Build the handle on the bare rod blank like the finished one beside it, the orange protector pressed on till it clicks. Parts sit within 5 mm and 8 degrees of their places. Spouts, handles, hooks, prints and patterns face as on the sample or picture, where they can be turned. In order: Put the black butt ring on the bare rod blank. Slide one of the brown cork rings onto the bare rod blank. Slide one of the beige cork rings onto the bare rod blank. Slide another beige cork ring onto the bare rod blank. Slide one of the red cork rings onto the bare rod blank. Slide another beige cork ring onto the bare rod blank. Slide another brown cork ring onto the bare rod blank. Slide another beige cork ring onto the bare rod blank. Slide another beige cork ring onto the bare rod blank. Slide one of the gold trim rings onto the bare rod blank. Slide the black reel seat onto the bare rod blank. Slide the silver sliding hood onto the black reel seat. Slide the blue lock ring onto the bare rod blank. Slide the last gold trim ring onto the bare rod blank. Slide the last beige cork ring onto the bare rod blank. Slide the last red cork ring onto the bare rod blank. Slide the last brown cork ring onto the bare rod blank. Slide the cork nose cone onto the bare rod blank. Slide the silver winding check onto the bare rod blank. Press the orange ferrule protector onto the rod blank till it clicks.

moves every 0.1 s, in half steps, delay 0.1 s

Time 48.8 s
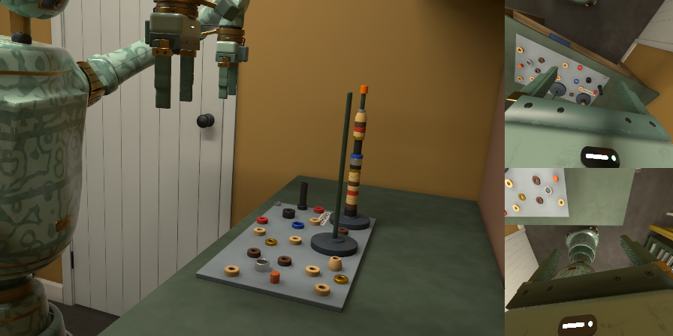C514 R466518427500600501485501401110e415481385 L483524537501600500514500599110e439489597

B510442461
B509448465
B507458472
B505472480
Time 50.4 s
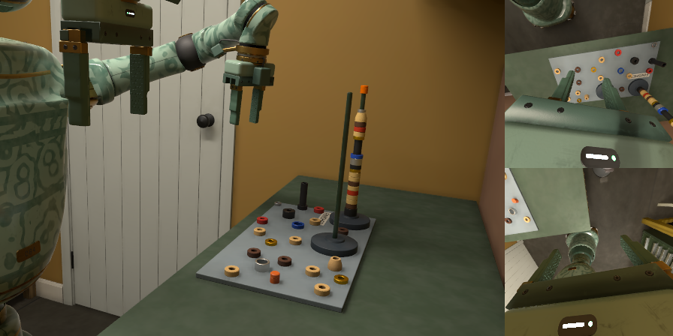C514 R456518384500600501472501404110e398481346 L494536503494600507572500570051e456498555

L531552549514570507500e502518506
L530552548515570506500e508530504
L532552547517570504500e506536508
Re501500502 L534552547517570501500e503538510
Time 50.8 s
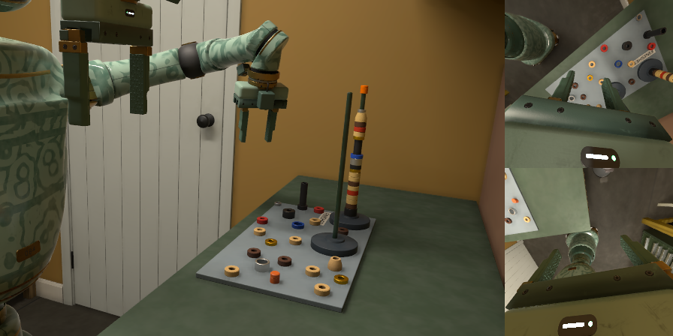C514 R456518385500600501472501404110e398481346 L501547513495598520596499526051e458503556

L533550545518568500500
L530550545519568497500
L530552545517570496500
L532552544518570493500
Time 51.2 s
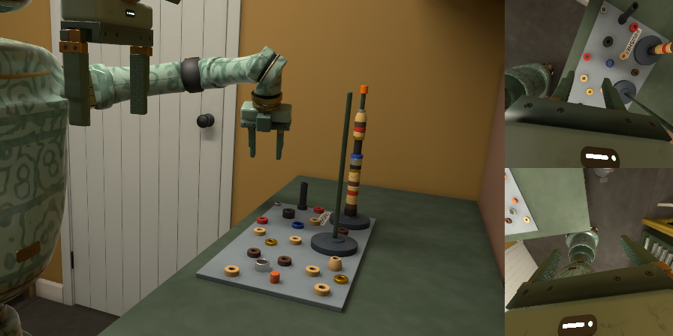C514 R456518384500600501472501404110e398481346 L508558522508594532597499478051e458513559

L531552542519568492500
L531552542519568489500
L529552541517568486500
L528552539514568483500
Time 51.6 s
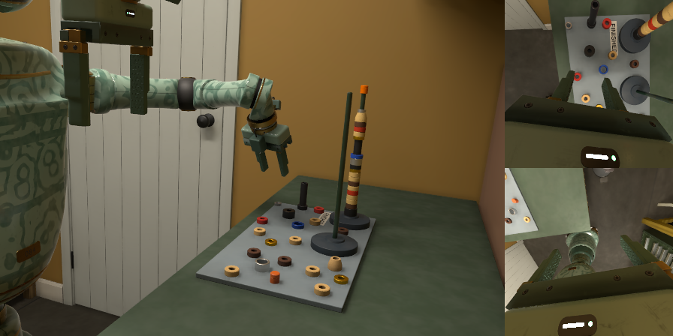C514 R456518384500600501472501404110e398481346 L515569532531588535575500434051e453526566

L526552541513568481500
L528550539510568478500
L528550539508568478500
L528552539505568475500
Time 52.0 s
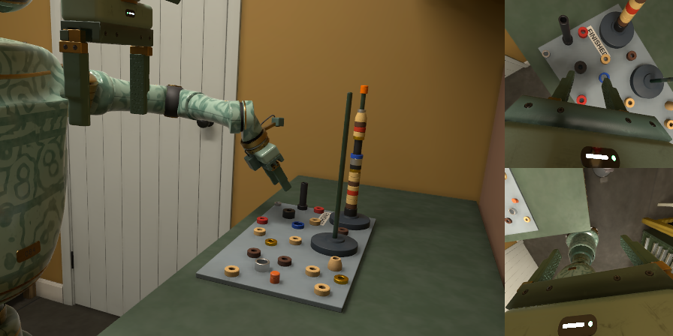C514 R456518385500600501472501404110e398481346 L521581541559579520531501405051e437532580

L525550536502566475500
L517542530500552479500
L511532522500538484500
L506518510498520491500
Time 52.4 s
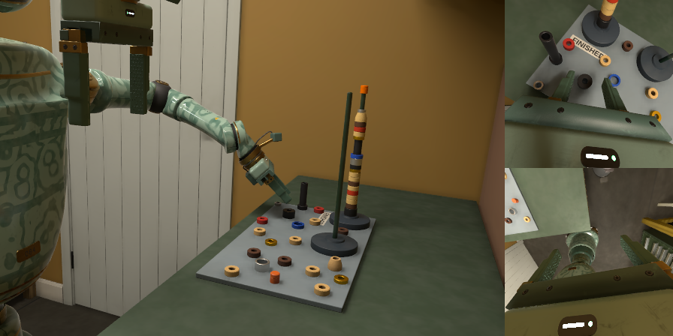C514 R456518385500600501472501404110e398481346 L525589547572570498496502400051e429531585

hold
hold
hold
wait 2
L504510499
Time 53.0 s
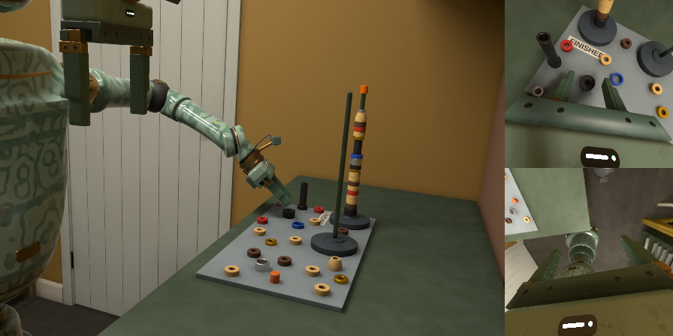C514 R456518385500600501472501404110e398481346 L526591548573568493490501401051e427530586

L507520496
L507530496
L506530498
L503524500
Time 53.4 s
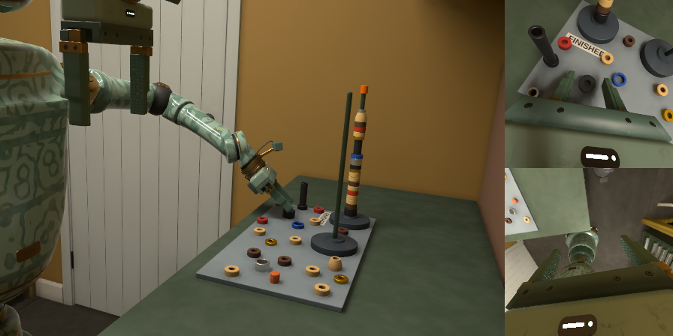C514 R456518385500600501472501404110e398481346 L528595547573568493490501401051e429532585

L500516500
L497508500
hold
hold
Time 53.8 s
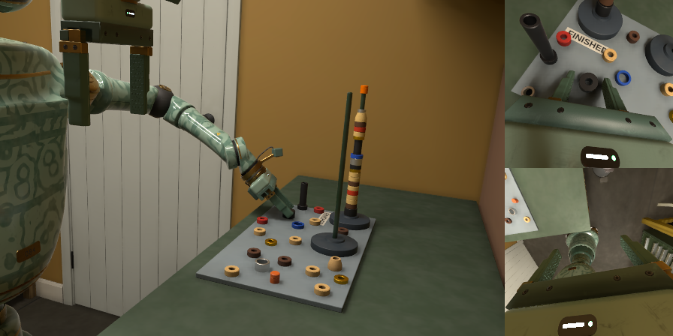C514 R456518385500600501472501404110e398481346 L528598547573568493490501401051e430534584

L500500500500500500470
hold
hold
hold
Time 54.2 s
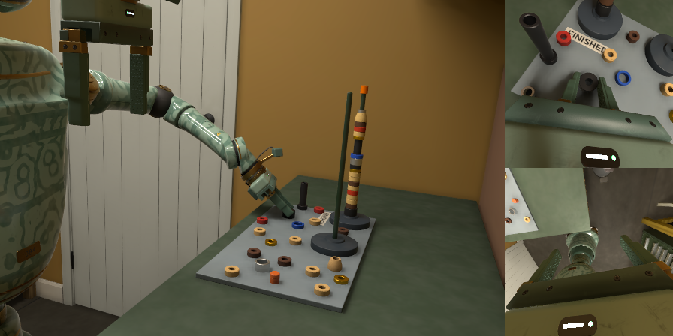C514 R456518385500600501472501404110e398481346 L528599547573568493490501401033e430534584

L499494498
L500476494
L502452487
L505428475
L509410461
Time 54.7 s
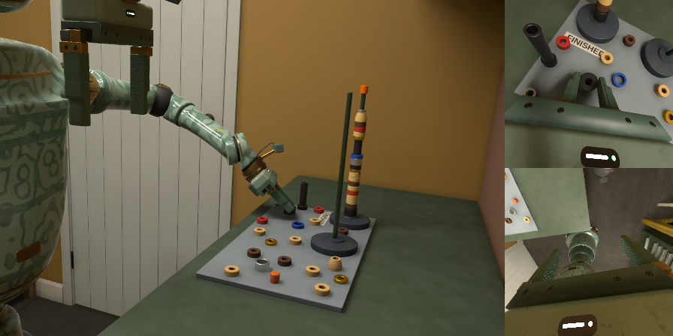C514 R456518385500600501472501404110e398481346 L528594546573568493490501401033e430533585

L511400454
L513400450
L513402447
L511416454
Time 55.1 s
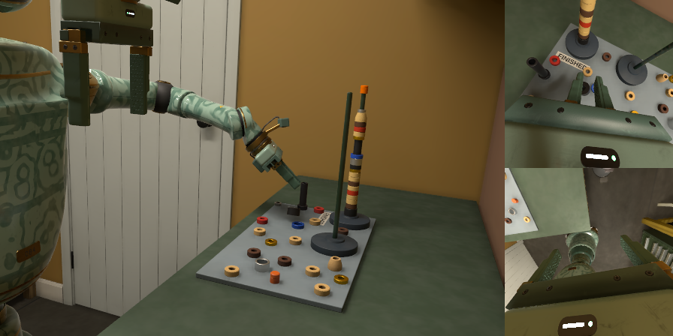C514 R456518385500600501472501404110e398481346 L530575537573568493490501401021e432530583

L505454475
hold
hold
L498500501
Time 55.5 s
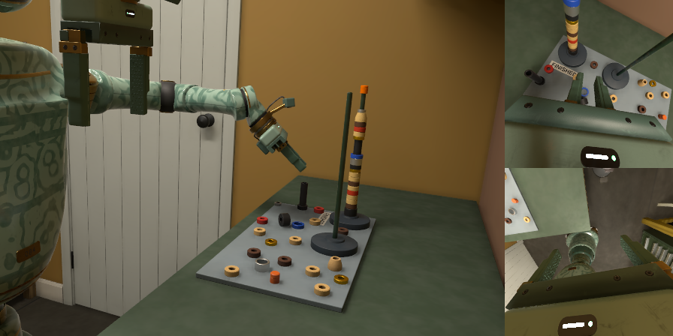C514 R456518384500600501472501404110e398481346 L532564531573568493490501401021e436530581

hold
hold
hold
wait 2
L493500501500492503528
